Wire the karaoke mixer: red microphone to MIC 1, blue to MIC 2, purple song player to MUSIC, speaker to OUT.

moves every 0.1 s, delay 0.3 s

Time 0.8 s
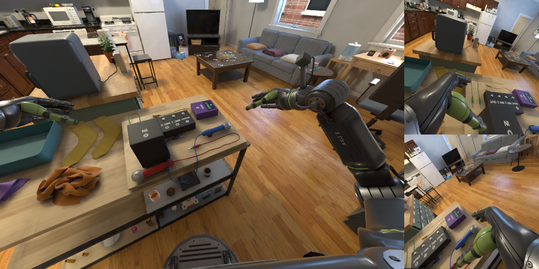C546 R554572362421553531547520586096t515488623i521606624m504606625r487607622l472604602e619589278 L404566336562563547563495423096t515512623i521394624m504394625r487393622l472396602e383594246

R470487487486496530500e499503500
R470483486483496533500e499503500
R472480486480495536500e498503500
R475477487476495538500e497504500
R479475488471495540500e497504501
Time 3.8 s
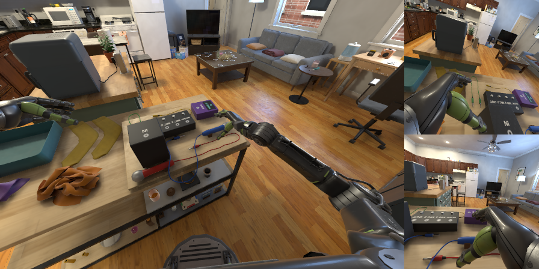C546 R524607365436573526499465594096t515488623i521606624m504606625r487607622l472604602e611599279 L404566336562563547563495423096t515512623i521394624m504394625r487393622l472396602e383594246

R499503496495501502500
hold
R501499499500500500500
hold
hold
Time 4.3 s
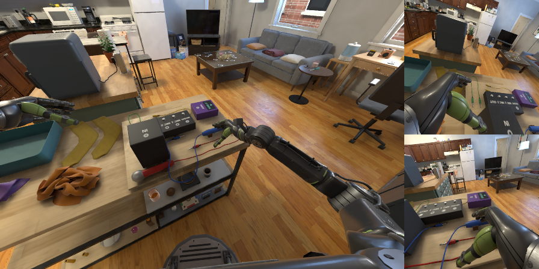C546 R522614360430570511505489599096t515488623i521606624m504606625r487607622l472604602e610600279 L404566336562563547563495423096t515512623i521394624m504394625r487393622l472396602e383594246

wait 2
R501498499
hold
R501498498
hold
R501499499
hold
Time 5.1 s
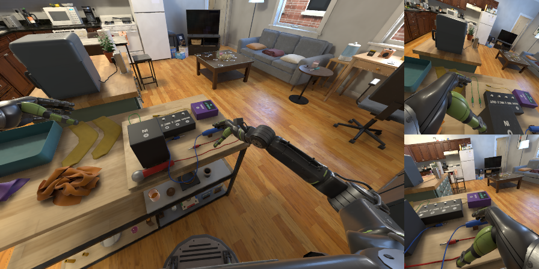C546 R522614360430570511505489599096t515488623i521606624m504606625r487607622l472604602e610600279 L404566336562563547563495423096t515512623i521394624m504394625r487393622l472396602e383594246

Rm500497500
Ri498500500m500480498r500487501l500497502
Ri496500500m500453483r500460494l502476507
Ri495500500m502444459r502439468l506444494
Rm502460454r503448451l507439465
Ri498500500m502484467r502475452l504461454
Rr501495473l502490464
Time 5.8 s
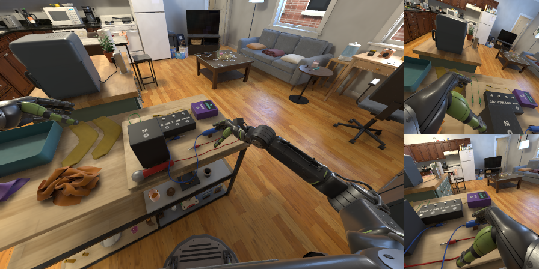C546 R522614359430570511505489599092t515488623i519606624m504583622r487590622l472598606e610600279 L404566336562563547563495423096t515512623i521394624m504394625r487393622l472396602e383594246

Rm500499496l500500488
Rl501500498
Rm500500499l501500498 Lm500503500
Rl501500498 Li498500500m500520498r500513502l500503502
Li496500500m500547483r501546492l502524507
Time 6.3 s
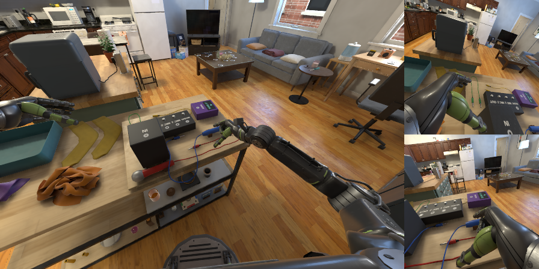C546 R522614359430570511505489599072t515488623i516605624m506543575r490540567l478538563e610600279 L404566336562563547563495423096t515512623i521394624m504394625r487393622l472396602e383594246

Rl500500499 Li495500500m502556459r502561468l506556494
Lm502540454r502550450l507561465
Li498500500m502516467r501521456l504539454
Rl500501499 Lr501505475l502510464
Lm500501496l500500488
Rt500502501i500498501 Lt500498501i499502501r501500496l501499494
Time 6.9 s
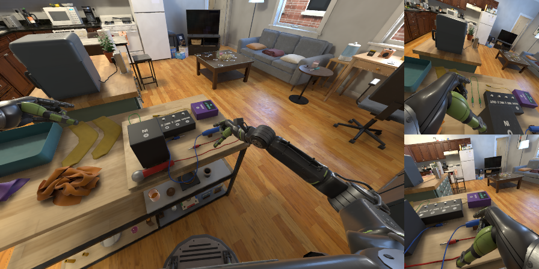C546 R522614359430570511505489599072t515488623i516606624m506544574r490540566l479538561e610600279 L404566336562563547563495423075t515512623i517395624m505449598r488449603l476438606e383594246

R498500501500499499500t500512501i500489501 L501503505500503500500t500488501i500511501m500500499
R495501503500497497500 L500509513499508499500i500512501
R491503505500494496500t500513501i499487498 L500518524497513498500t500487501i500512499
R488504507500493495500i499487489 L499525533496516498500i500512489
R487504507500492494500t500504498i501485483 L499529538496516498500t500497498i501514483
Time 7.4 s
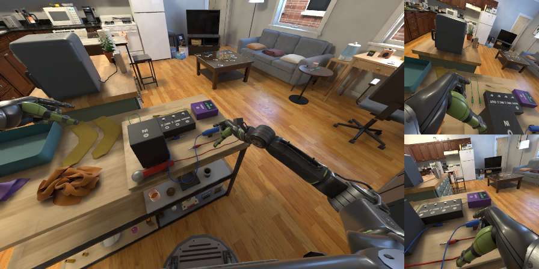C546 R522614360430571511505489599070t515489623i516604624m506544574r490540566l479539560e610600279 L404566337562563547563495422070t515511623i515396624m506457575r490460567l479461561e383594247

R488505506500492493500t500506493i501489485 L500531540496514498500t500494493i501511484
R489505505500493493500t500510486i501490493 L501533541497512498500t500490486i501509492
R490505505500493494500t500510483i501490498 L501534540497509498500t501489483i501509498
R491505505500492494500t501510488i501495500 L502535539496505499500t500490488i500505500
R491506504500492494500t501510494i501495500 L502535538496502499500t501490494i500504500
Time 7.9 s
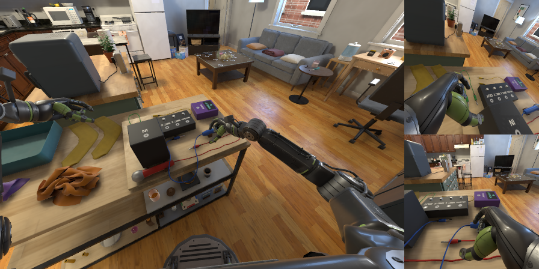C546 R516616363436577503492490599042t515504624i516579612m506544574r490540566l479539560e605598287 L404579352574562524540487409043t515496624i516421612m506456574r490460566l479461559e387592259

R491507503500493494500t501511498i500497500 L502530532497500500500t501492499i500501500
R492507503500493494500t500503499i500497499 L501522523t500496499i501508498m500500499r500500498l500500499
R493507502500492494500t500496500i500499500 L501512512i500501500m501500500r500500499l500500501
R493507502500492494500t500501500i500499500 L501504504500499500500t500500499m501500500
R493507501500493494500 Lt500496499i500502499m500500499l500499500
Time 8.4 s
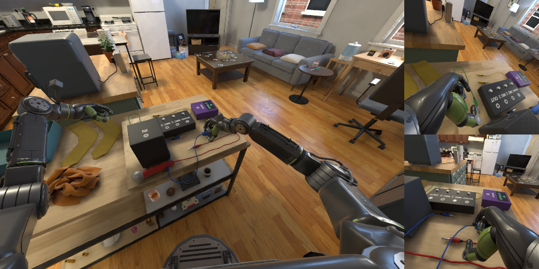C546 R510621365447585493475493597019t517522607i517568608m506544574r490540566l479539560e598595294 L405599374579561510528479406020t517478607i517430608m506456574r490460566l479461559e397588278

R494508501500493494500 Lt501500500i500499500m499500500r500500501l500500499
R495509501500492493500t500502499i500497499 Lt500500501l501500500
R495510501500492493500t501508497i502490496m500500498r500500498l500500498 Lt501500501m500500501l500501500
R496510500500495496500t501500500i500499500m501500500r500500499l501500500 Lt500499500
R497511498500497498500t501500501i500503501m500500501r500500501
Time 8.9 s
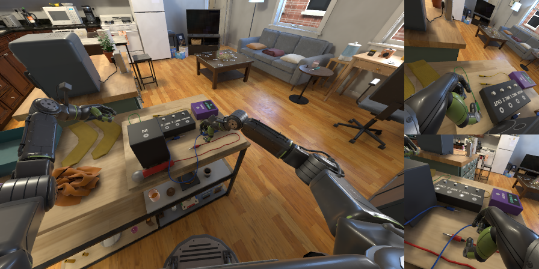C546 R507626367459590486461497592015t517525606i517567608m506544574r490540566l479539560e592593299 L405603378579561510529479407014t517475606i517434607m506457573r490460565l479460559e399587281

R500507498i499506502m500500501r500500501l500500501
hold
hold
hold
hold
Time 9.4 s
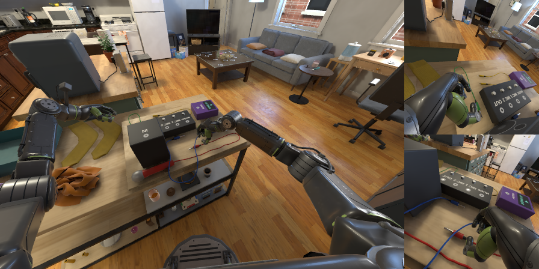C546 R505632367467593482453501588012t518527606i518565607m506544574r490540566l479539559e588593301 L405603378579561510529478407015t517475606i517432607m506457574r490460566l478461559e399588280

hold
hold
L502497498
hold
L502497498
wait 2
R495507493501503500500 L501499499
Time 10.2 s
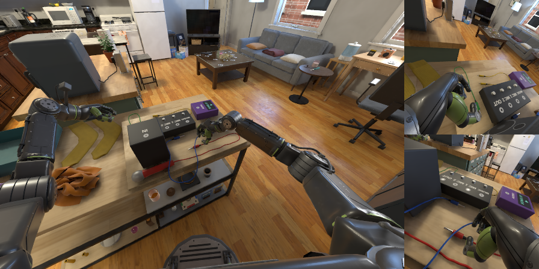C546 R505632367467593482453500588013t518527607i518567608m506544574r490540566l478539560e588593301 L405603378579561510529478407015t517475606i517432607m506457574r490460566l478461559e399588280

R491514487501505500500
R493516488
R497514495500501500500
R497511498e496502500
R496507497
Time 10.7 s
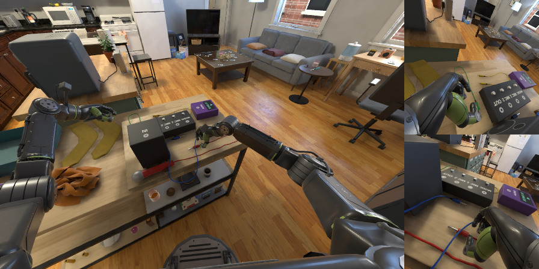C546 R503635364466593484456500590013t518527607i517567608m506544574r490540566l478539560e588595300 L405603378579561510529478407015t517475606i517432607m506457574r490460566l478461559e399588280

R495504496
R495503495i500499500
R497503496
R499504498
hold
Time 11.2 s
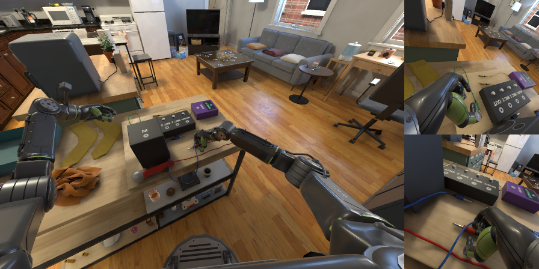C546 R500641363466593484457500590013t518527607i517567608m506544574r490540566l478539560e586597299 L405602378579561510529478407015t517475606i517432607m506457574r490460566l478461559e399588280

hold
hold
R501500498t500505500i501495500
hold
hold
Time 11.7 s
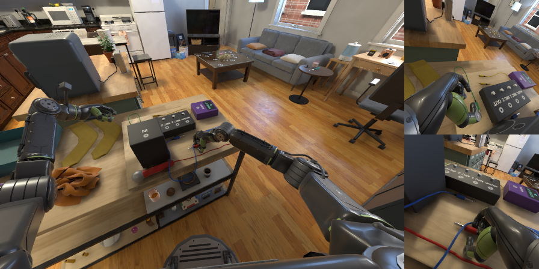C546 R499642362466593484457500590013t518527607i517567608m506543574r490540566l478539560e585598299 L405602378579561510529478407015t517475606i517432607m506457574r490460566l478461559e399588280

Rt500502500i500495500
Ri500495500
Rt500498500
Rt500496500i501495500
Ri501495500
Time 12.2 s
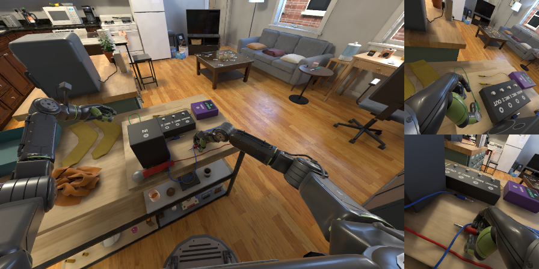C546 R499642362466593484457500590006t518532607i518562608m506543574r490540566l478539560e586598299 L405602378579561510529478407015t517475606i517432607m506457574r490460566l478461559e399588280

R501500499i501495500
Ri501494500
Ri501494499
Rt500504498i500496497
R501500498t501513495i502488492m500500498r500500498l501500498
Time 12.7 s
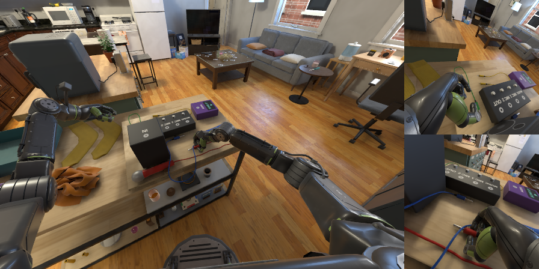C546 R499642362466593484457500590007t518528607i519558609m506543574r490540566l478539560e585598299 L405602378579561510529478407015t517475606i517432607m506457574r490460566l478461559e399588280

Rt502520490i504482487m500500497r500500497
Rt502521489i504480486m500500497r500500497l501500497
Rt502521489i504480486m500500497r500500497
Ri505479486m500500497r500500497l501500497
Rt503521487m500500497r500500497
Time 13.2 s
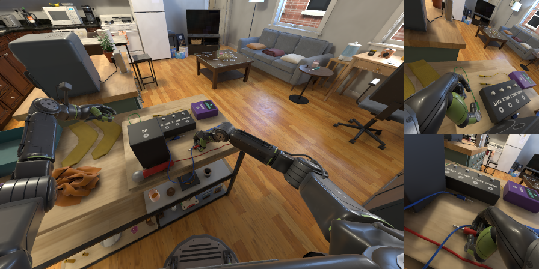C546 R499642362466593484457500590002t518532606i519556608m506543572r490540564l479539558e586598299 L405602378579561510529478407015t517475606i517432607m506457574r490460566l478461559e399588280

Ri505478485m500500497r500500497l500500498
R502497500m500500497r500501497l500500498
R504493500
R506489501502500499500m500500497r500501498l500501498
R508488500506499497500
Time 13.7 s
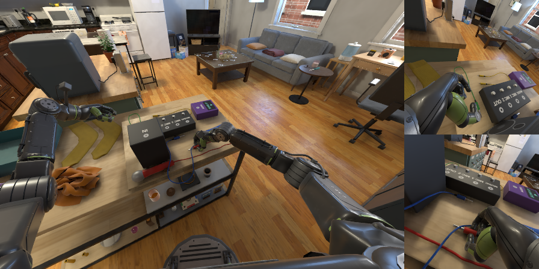C546 R499642362466593484457500590001t518533607i518556608m506543567r490540560l479539554e586598299 L405603378579561510529478407015t517475606i517432607m506457574r490460566l478461559e399588280

R508488497510498494500
R506487493513497491500t502521486i505477484m500501499r499501499l500501499
R503485491515496490500
R501485489516496490500
R500485488516495491500m500501499r500501499l500501499
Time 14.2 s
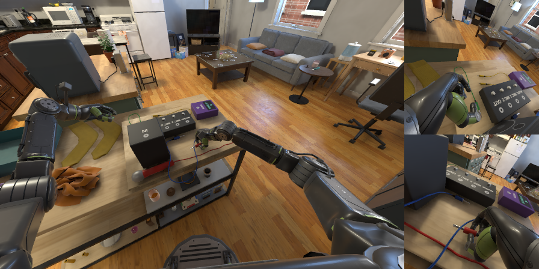C546 R502638362471595491456495589001t518533607i518556609m507543564r490541557l479540552e589596298 L405602378579561510529478407015t517475606i517432607m506457574r490460566l478461559e399588280

R499484489516494491500
R497483491516494491500
R496483492515493491500
R495483494515492491500
R495483496515492491500
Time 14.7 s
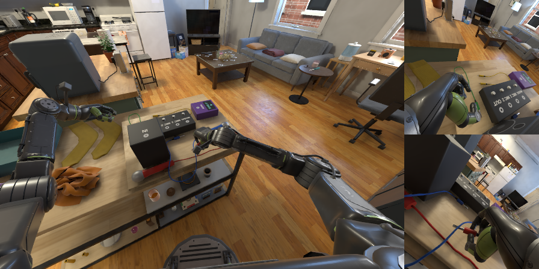C546 R503629358491597521444477580002t517533607i519556609m506545562r490542556l478542551e592595297 L405602378579561510529478407015t517475606i517432607m506457574r490460566l478461559e399588280

R494484499515492492500
R493485502514491492500
R493485505514491492500e497489508
R492486506514490492500
R491487509514489492500
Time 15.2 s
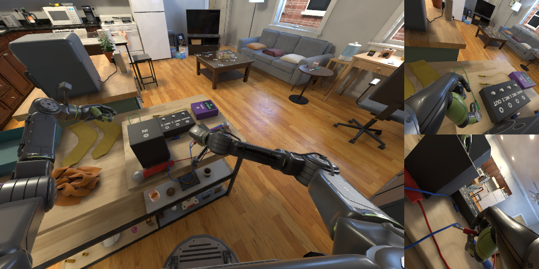C546 R500620357501588547429467563002t517533607i519556609m506545562r490542556l478542551e591594299 L405602378579561510529478407015t517475606i517432607m506457574r490460566l478461559e399588281

R490488511514489492500
R489489513513489492500
R488490514513488492500
R488491516513488492500
R488492517513488493500
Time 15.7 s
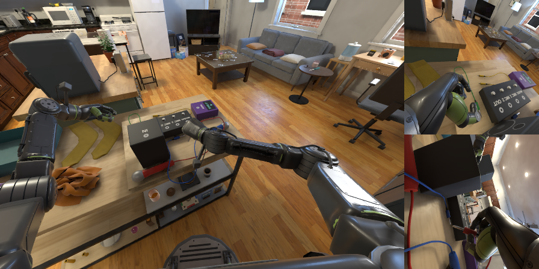C546 R495613363503573569414467539002t517533607i519556609m506545562r490542556l478542551e589589303 L405602378579561510529478407015t517475606i517432607m506457574r490460566l478461559e399588280

R487493518512487493500
R486495518512487492500
R486496518512487492500
R486497518511487493500
R486498518510486493500
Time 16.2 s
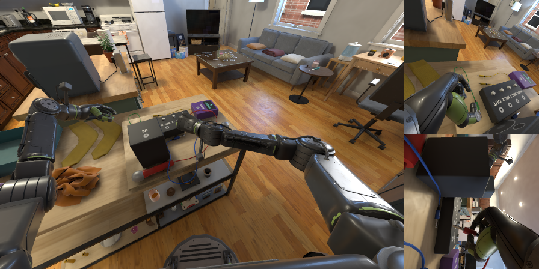C546 R487609374495555583404475510002t517534607i519556609m506545562r490542556l478542551e586583307 L405602378579561510529478407015t517475606i517432607m506457574r490460566l478461559e399588280

R487500517510486492500
R487501518510486492500
R485502519510486492500
R486504520508489494500
R487506520
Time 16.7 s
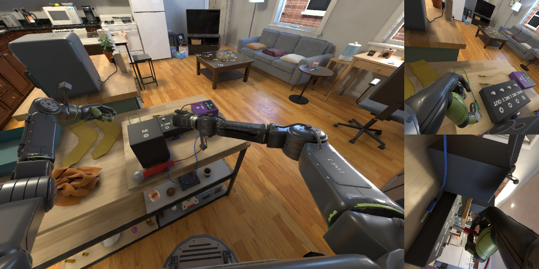C546 R478608384480539590402491482002t517533607i519556609m506545562r490542556l478542551e579575312 L405602378579561510529478407015t517475606i517432607m506457574r490460566l478461559e399588280

R491506515
R496502506500500500500
hold
hold
hold
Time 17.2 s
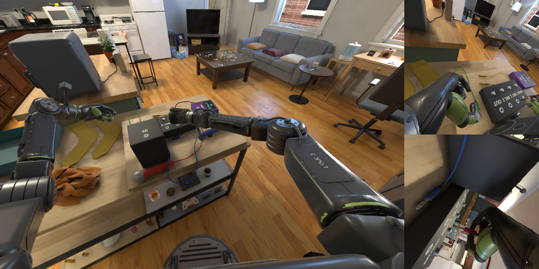C546 R471611395471533590405500469002t517533607i519556609m506545562r490542556l478542551e566571315 L405603378579561510529478407015t517475606i517432607m506457574r490460566l478461559e400588280

hold
hold
hold
hold
hold
R501503499498500502500
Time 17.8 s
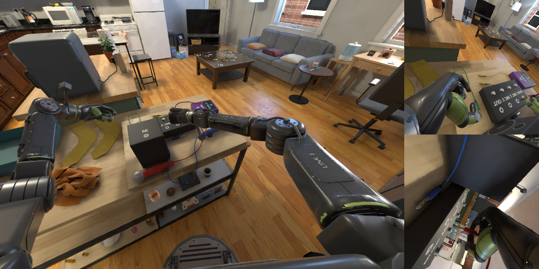C546 R471611395471533590405500469002t517533607i519556609m506545562r490542556l478542551e565571315 L405603378579561510529478407015t517475606i517432607m506457574r490460566l478461559e399588280

R502508500496500504500
R502508500497500504500
R501505499
R501503498
R501503498
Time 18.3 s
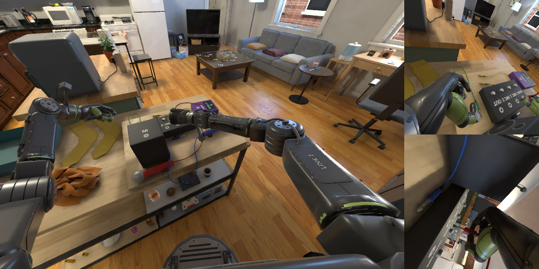C546 R471612395470534589405498469002t517533607i519556609m506545562r490542556l478542551e565573314 L405602378579561510529479407015t517475606i517432607m506457574r490460566l478461559e399588280

R501503499
R501502499
R501501499
hold
hold
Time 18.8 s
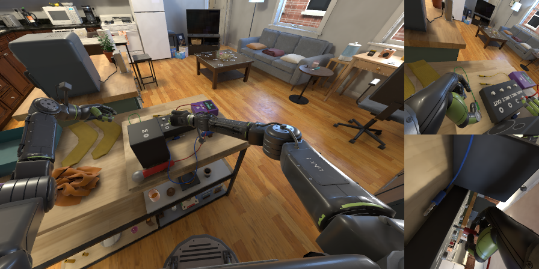C546 R471615395470535589405495469002t517533607i519556609m506545562r490542556l478542551e564576314 L405602378579561510529478407015t517475606i517432607m506457574r490460566l478461559e399588280

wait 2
R501502499
R501505499
R501506498
R501506498
R502507499
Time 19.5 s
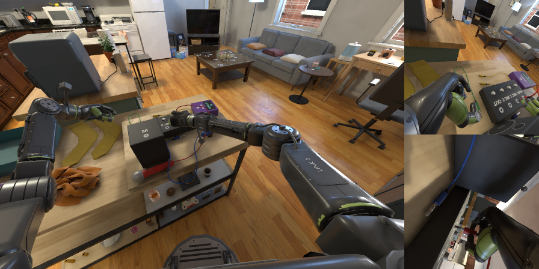C546 R471617395470535589405495469002t517533607i519556609m506545562r490542556l478542551e564577313 L405602378579561510529478407015t517475606i517432607m506457574r490460566l478461559e399588280

R502509499
R501509499
R501510499
R502511499
R502513499
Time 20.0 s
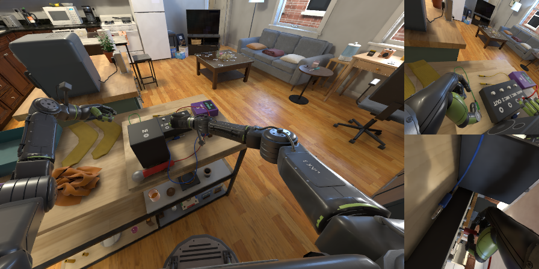C546 R471619395469535589405495469002t516534607i519556609m506545562r490542556l478542551e563579313 L405602378579561510529479407015t517475606i517432607m506457574r490460566l478461559e399588281

R502516499t505521486r500501500
R502516499
R502513498500500499500
R502514498
hold
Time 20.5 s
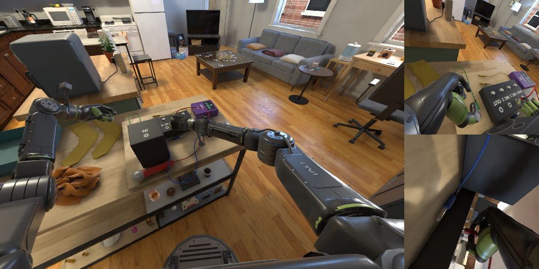C546 R471622396469535589405494469002t515534607i518556609m506545562r490542556l478542551e561582313 L405602378579561510529479407015t517475606i517432607m506457574r490460566l478461559e399588281

hold
hold
hold
R501507499t505516491i504482488
R501503499t502506498i502493497
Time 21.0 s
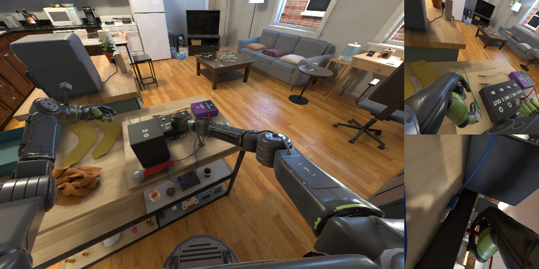C546 R471624396469535589405494469002t514534606i518556609m506545562r490543556l478542551e560583313 L405602378579561510529479407015t517475606i517432607m506457574r490460566l478461559e399588282

R500502499t500499500i500501500
R500502499t500497500i500503500
Rt500495500i499504500
R500499499t501490499i498513498m500499505r500498503l501498504
Rt502489499i498511498m500498507r500498506l500499503
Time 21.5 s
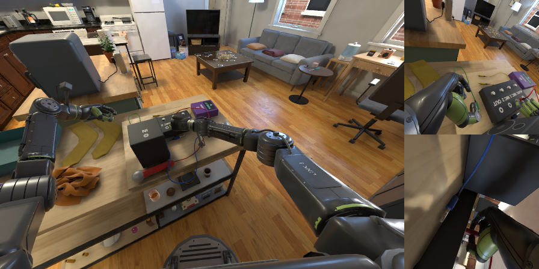C546 R471623395469535588405495469004t514533607i519558610m506545562r490543556l478542551e561582312 L405602378579561510529478407015t517475606i517432607m506457574r490460566l478461559e399588281

R502496498t503494500i499507499m500499508r500499504l501498506
R505497493t502501500m500500506r500500502l500499503
R507496488i500499500m500500505r500500502l500500503 L502497499500501501500
R509492479t501503500l500500502 L502492499501503503500
R510488473500500501500r500500502 L502485499503506506500
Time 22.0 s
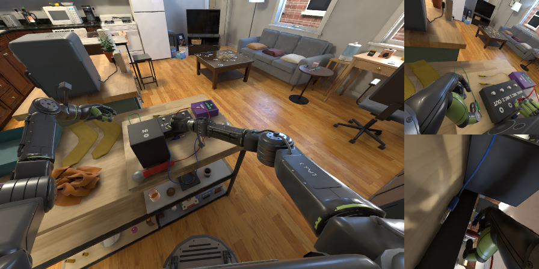C546 R471624395470535589405495469020t516522606i517570608m506543570r490541561l478540555e561582312 L405602378579561510529478407015t517475606i517432607m506457574r490460566l478461559e400588280

R511486474497503504500r500500502 L501479497504510509500
R511484480494505507500r500500502l501500501 L501476496505513511500
R511485484491507509500r500500502 L500476494505514511500
R511486487490509511500l500500501 L498478490504514511500
R512486488490509512500r500499501 L496480485504515511500
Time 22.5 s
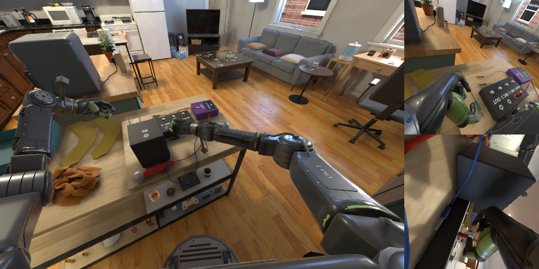C546 R476619383471537588404491472016t517525606i517569608m506543574r490541564l478540558e574583310 L405596377573568504520485403015t517475606i517432607m506457574r490460566l478461559e399584282

R514485489490509512500r500499501l500499501 L495481481505515510500
R516485490490509511500 L493482475505515509500
R518486491490509511500 L491485470504515509500
R520485492491510512500 L487487464504516510500
R521485493491510512500 L485489458504516509500
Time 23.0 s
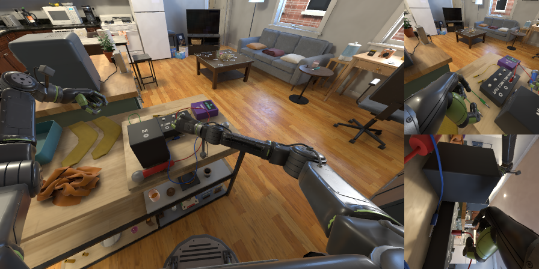C546 R482612377476548585406467492016t517525606i517569608m506543574r490540566l478539560e583590304 L402586370557582493494496400015t517475606i517432607m506457574r490460566l478461559e397575284

R522485493490509511500 L484491454503515508500
R523485494490509511500 L483493452503514507500
R525485495490509512500 L482495450502511506500e478500464
R527484496490510512500e514502490 L482497451501507504500e477497458
R529483496490510511500 L486498460e482496464
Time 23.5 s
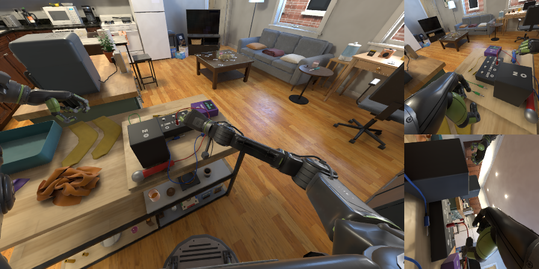C546 R493604373479558579416449515016t517525606i517569608m506543574r490540566l479539560e591597297 L393581349540591486466500406015t517475606i517432607m506457574r490460566l478461559e389575275

R530484497490509511500 L490499472e488496473
R532485499490509511500 L495500485e494498485
R534484500490509512500 Le498498496
R535484500490509512500
R536484500490509511500
